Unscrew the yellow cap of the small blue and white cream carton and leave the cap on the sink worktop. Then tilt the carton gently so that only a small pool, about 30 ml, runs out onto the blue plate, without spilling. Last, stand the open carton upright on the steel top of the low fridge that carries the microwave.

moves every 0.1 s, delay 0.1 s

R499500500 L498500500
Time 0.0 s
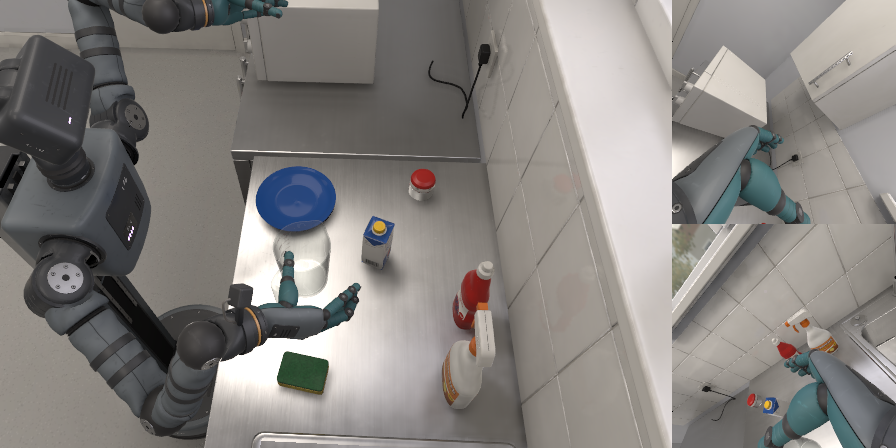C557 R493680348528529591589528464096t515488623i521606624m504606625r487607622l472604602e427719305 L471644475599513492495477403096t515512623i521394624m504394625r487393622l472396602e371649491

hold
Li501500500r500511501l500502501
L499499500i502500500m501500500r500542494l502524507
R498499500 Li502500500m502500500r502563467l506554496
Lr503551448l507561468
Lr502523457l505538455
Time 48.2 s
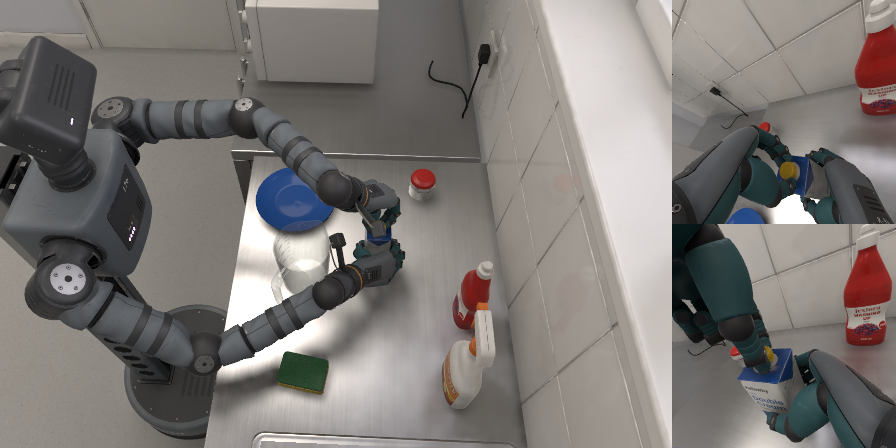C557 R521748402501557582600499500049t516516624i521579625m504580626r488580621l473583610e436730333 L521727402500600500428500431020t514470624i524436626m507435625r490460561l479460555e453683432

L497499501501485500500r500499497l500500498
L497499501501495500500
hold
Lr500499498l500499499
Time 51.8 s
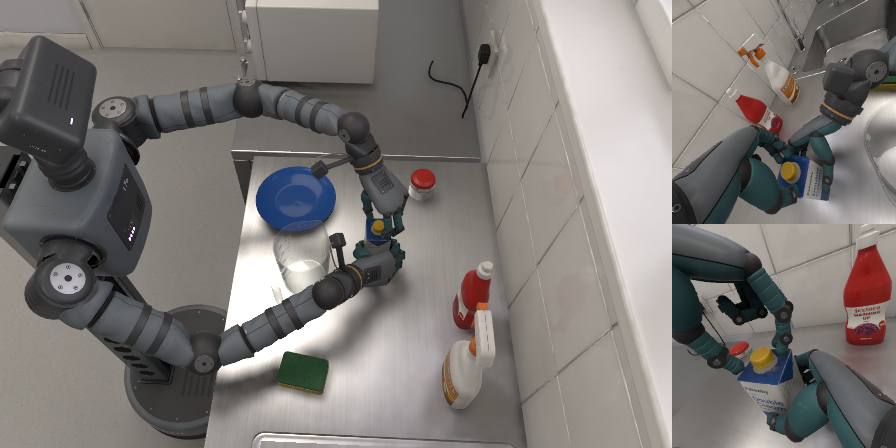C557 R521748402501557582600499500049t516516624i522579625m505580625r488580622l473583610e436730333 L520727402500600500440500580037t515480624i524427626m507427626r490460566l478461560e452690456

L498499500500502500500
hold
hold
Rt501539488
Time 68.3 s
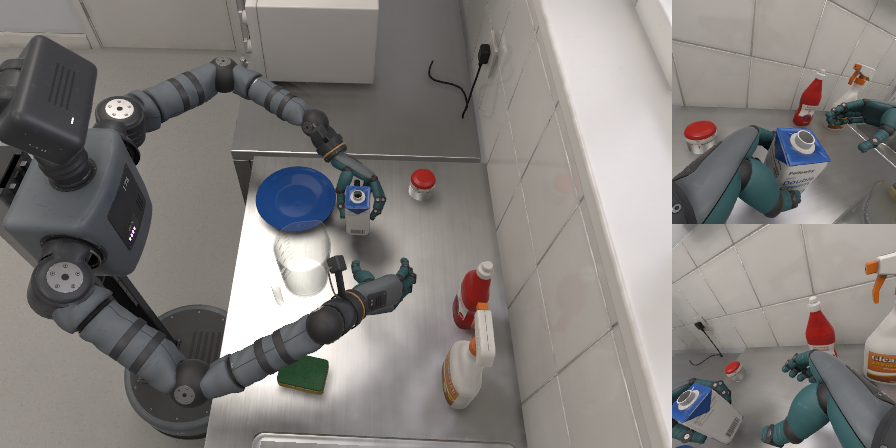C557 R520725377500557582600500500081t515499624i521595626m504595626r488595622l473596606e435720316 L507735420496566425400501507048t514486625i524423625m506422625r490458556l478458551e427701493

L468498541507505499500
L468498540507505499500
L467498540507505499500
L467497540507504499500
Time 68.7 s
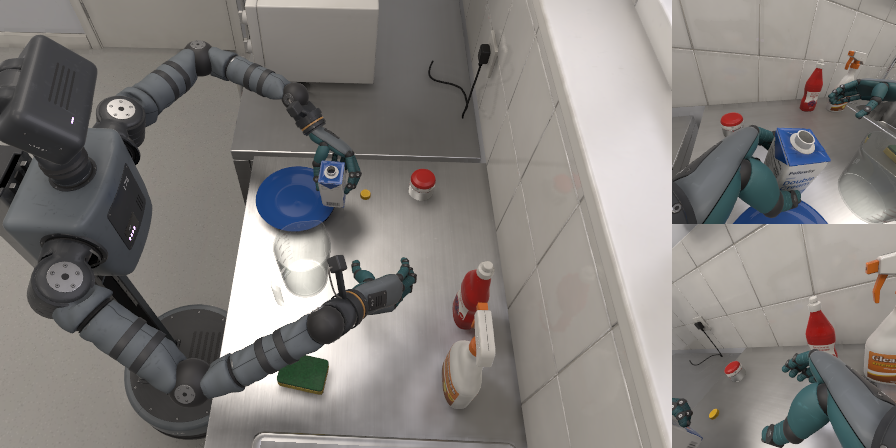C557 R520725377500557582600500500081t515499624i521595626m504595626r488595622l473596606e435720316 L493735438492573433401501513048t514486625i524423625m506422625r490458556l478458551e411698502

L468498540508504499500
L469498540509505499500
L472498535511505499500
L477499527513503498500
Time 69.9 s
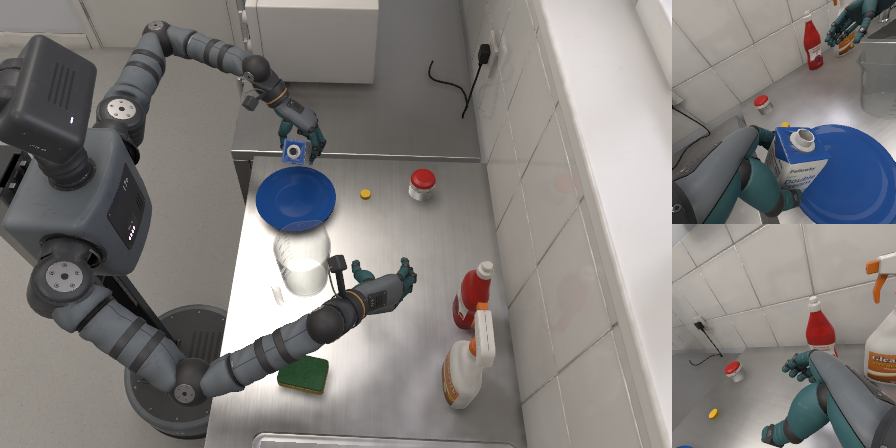C557 R520725377500557582600500500081t515499624i521595626m504595626r488595622l473596606e435720316 L476738461496598479402500521048t516486625i524423625m506422625r490457556l478458551e394691507

L498504497509500498500
L498504498509500498500
L498504498508500498500
L499503498507500498500
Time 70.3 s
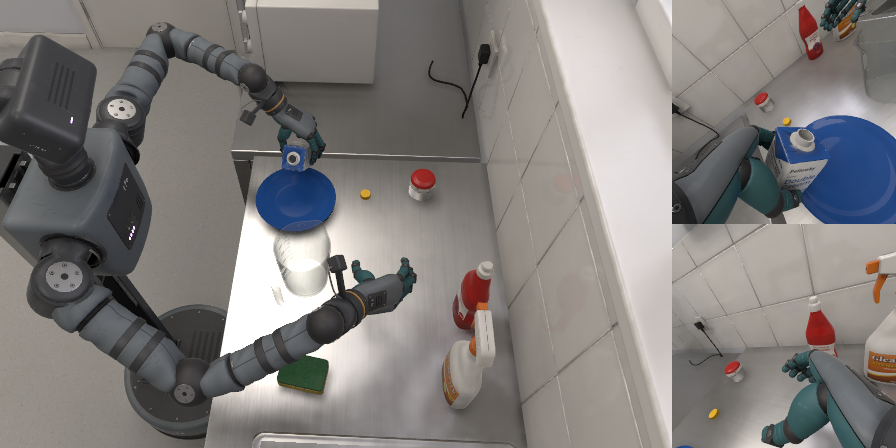C557 R520725377500557582600500500081t515499624i521595626m504595626r488595622l473596606e435720316 L475740461498600492402500521048t516486624i524423625m506423625r490457556l478458551e396692507

L499502498505500499500
hold
hold
Lt502459487
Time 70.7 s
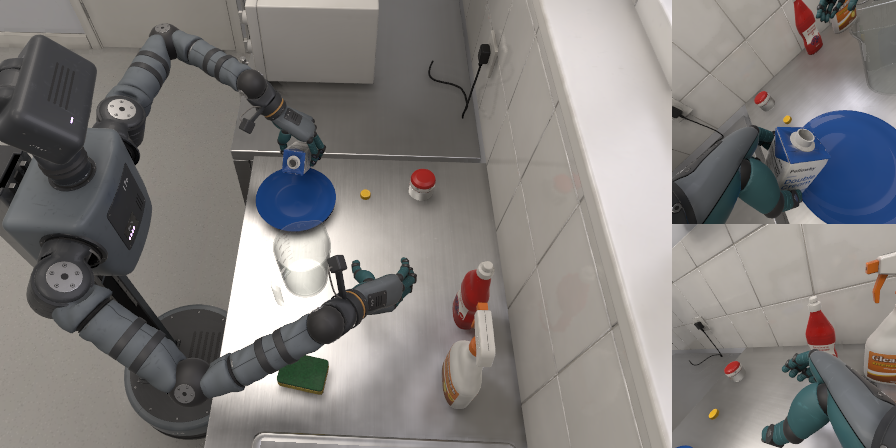C557 R520725377500557582600500500081t515499624i521595626m504595626r488595622l473596606e435720316 L476741460499600497402500521048t516486624i524423625m506423625r490457556l478458551e397692507

hold
L499500500502500500500
L499501500504500499500
L499502499505500498500
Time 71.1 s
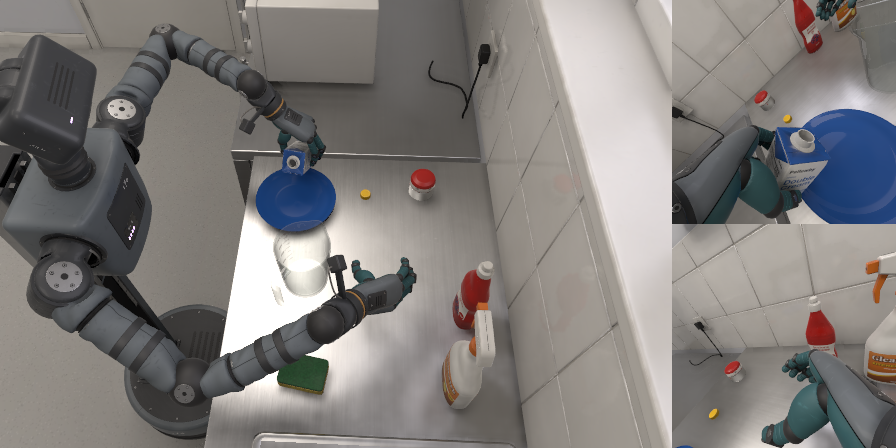C557 R520725377500557582600500500081t515499624i521595626m504595626r488595622l473596606e435720316 L476741461500600499402500521048t515486624i524423625m506422625r490457556l478458551e397692506

L499501499506500498500
L498501500506500499500
L499501500506500499500
L499500500505500499500
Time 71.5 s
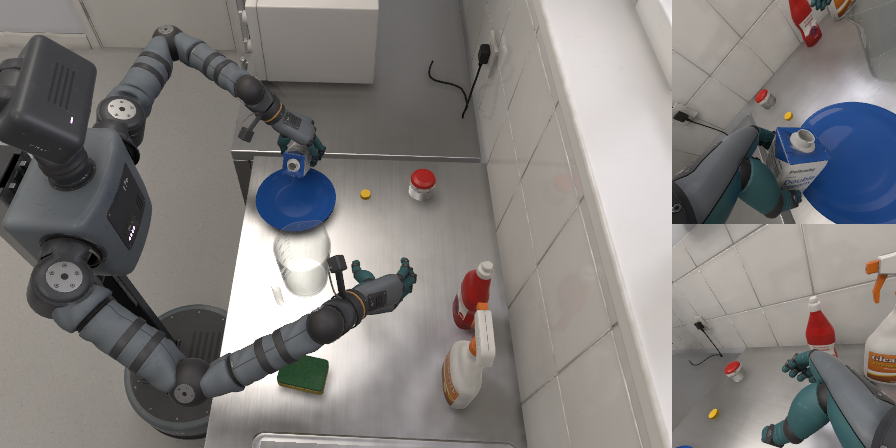C557 R520725377500557582600500500081t515499624i521595626m504595626r488595622l473596606e435720316 L476743462502600508402500521048t515486624i524423625m506422625r490457556l478458551e399693506

hold
hold
Lt504457486i498524495m500523493
hold
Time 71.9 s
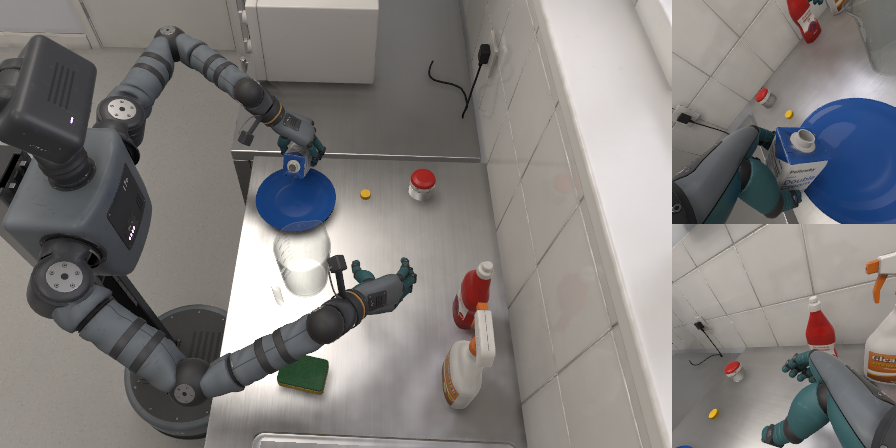C557 R520725377500557582600500500081t515499624i521595626m504595626r488595622l473596606e435720316 L476743462502599510402500521048t515486624i524423625m506422625r490457556l478458551e399693506

hold
L499500499503500499500
L499501499505500498500t504456486i497524494m498524492
L499501499506500498500
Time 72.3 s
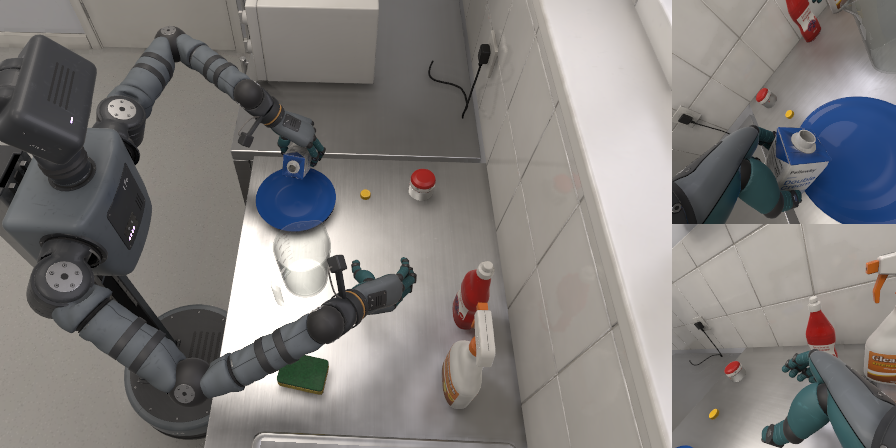C557 R520725377500557582600500500081t515499624i521595626m504595626r488595622l473596606e435720316 L476743462503599514402500521048t515486624i525423626m507423625r490457556l478458551e400694506

L499501500506500499500
hold
hold
hold
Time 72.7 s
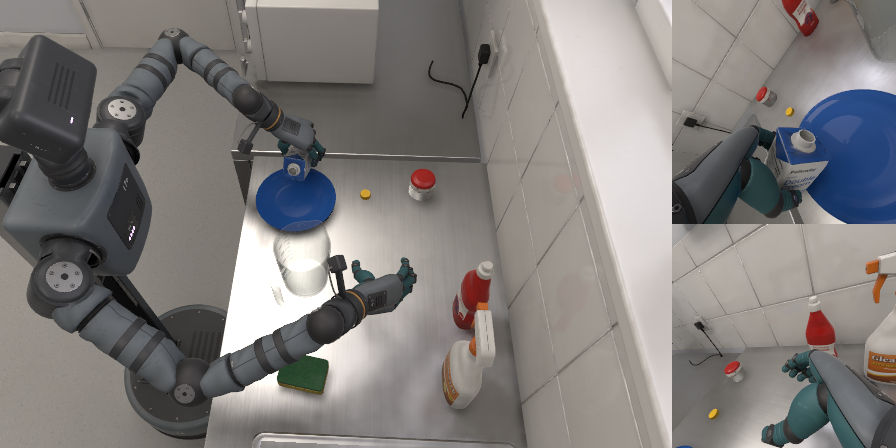C557 R520725377500557582600500500081t515499624i521595626m504595626r488595622l473596606e435720316 L476744462504598519402500521048t515486624i524423626m506423625r490457556l478458551e402694506

hold
L498498499501500499500
L499499499502500499500
L499500499504500499500e507499499
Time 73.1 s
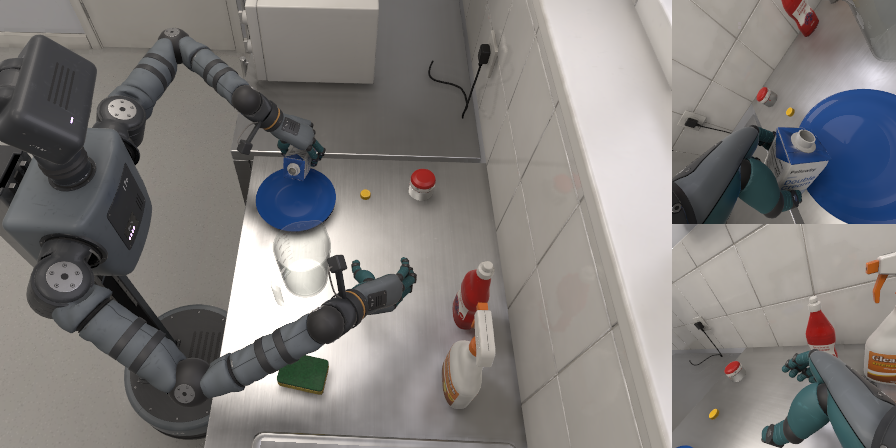C557 R520725377500557582600500500081t515499624i521595626m504595626r488595622l473596606e435720316 L476744462505598520402500521048t515486624i524423626m506423625r490457556l478458551e402694506

L499501499504500499500
L499500499504500499500
hold
hold
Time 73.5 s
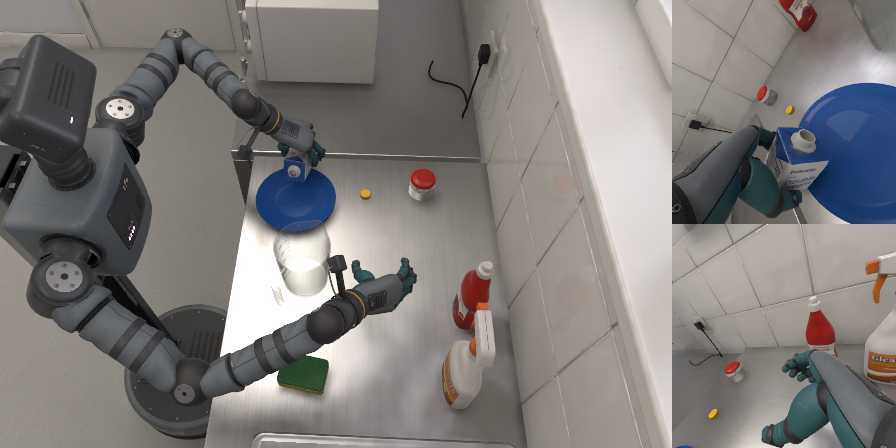C557 R520725377500557582600500500081t515499624i521595626m504595626r488595622l473596606e435720316 L476744463505597526402500521048t515486624i524423626m506423625r490457556l478458551e403694505

hold
hold
L499499499502500499500
L499500499503500499500
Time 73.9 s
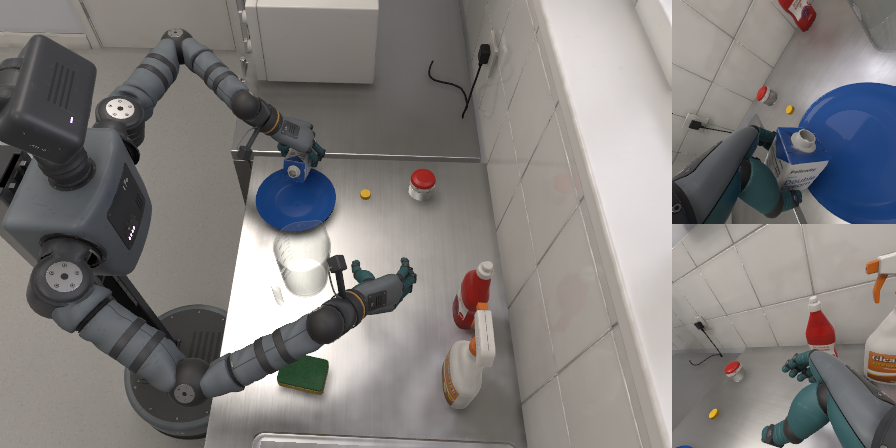C557 R520725377500557582600500500081t515499624i521595626m504595626r488595622l473596606e435720316 L476744463506596527402500521048t515486624i524423626m506423625r490457556l478458551e404694505

L498500499503500500500
L498500499503500499500
hold
hold
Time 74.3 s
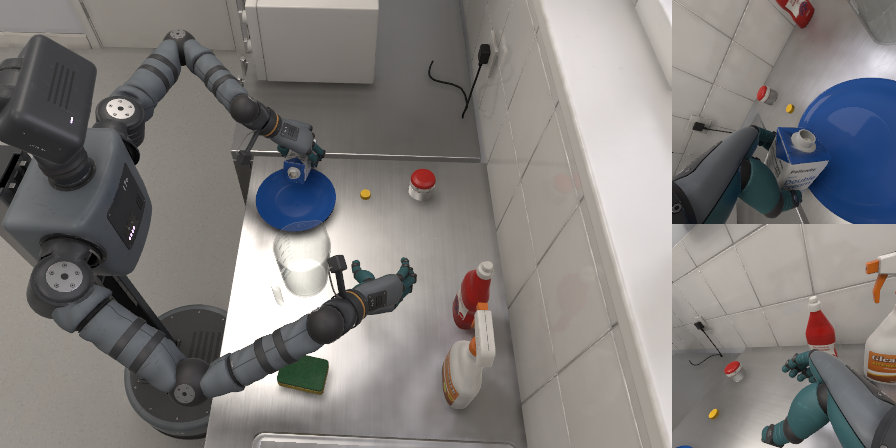C557 R520725377500557582600500500081t515499624i521595626m504595626r488595622l473596606e435720316 L476745463507595530402500521048t516486624i524423626m506423625r490457556l478458551e404695505

hold
hold
hold
L499499499501500500500
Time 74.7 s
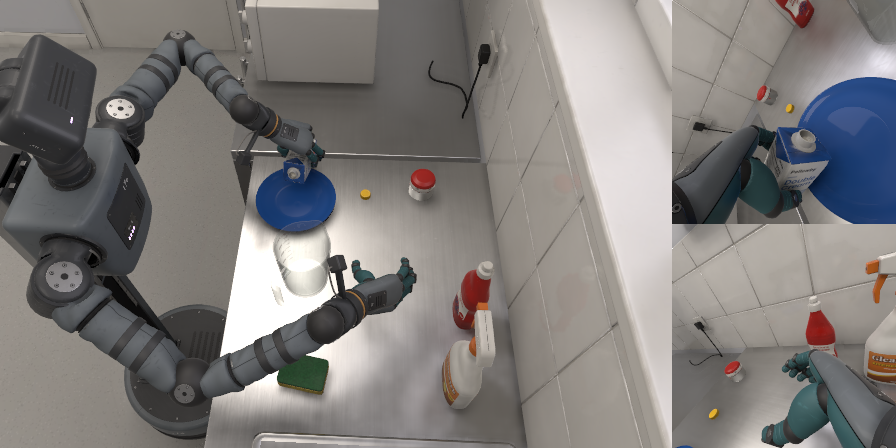C557 R520725377500557582600500500081t515499624i521595626m504595626r488595622l473596606e435720316 L476745463507595530402500521048t516486624i524423626m506423625r490457556l478458551e404695505

L499499499502500500500
L499500499503500500500
L499500499502500499500
L498499499501500499500
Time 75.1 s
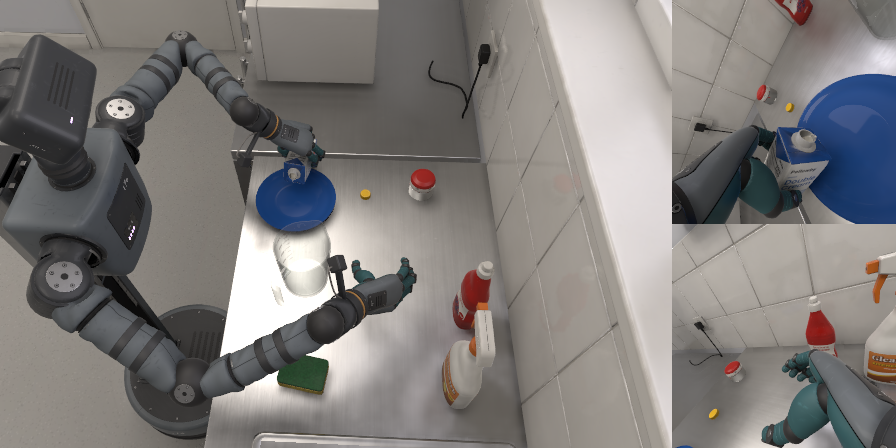C557 R520725377500557582600500500081t515499624i521595626m504595626r488595622l473596606e435720316 L476745463507594533402500521048t516486624i524423626m506423625r490457556l478458551e406695504

hold
L499499499
hold
hold
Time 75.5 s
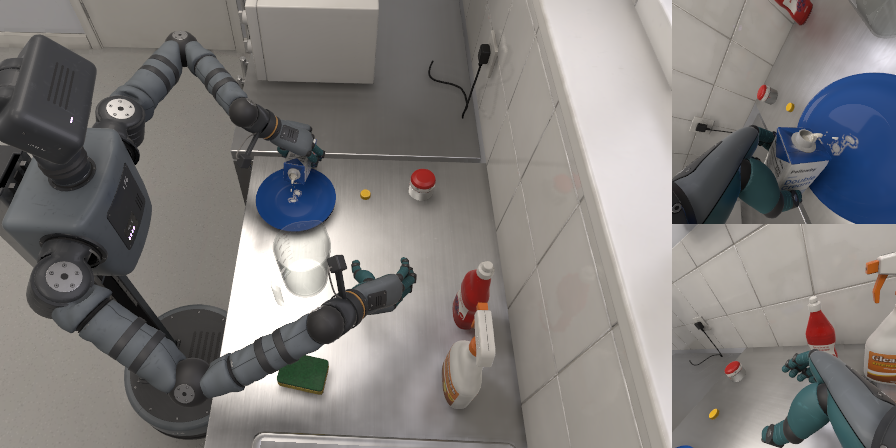C557 R520725377500557582600500500081t515499624i521595626m504595626r488595622l473596606e435720316 L476745463507594533402500521048t516486625i524423626m506423625r490457556l478458551e406695504

hold
L498499498502500500500
L498500498504500499500
L499501499505500499500
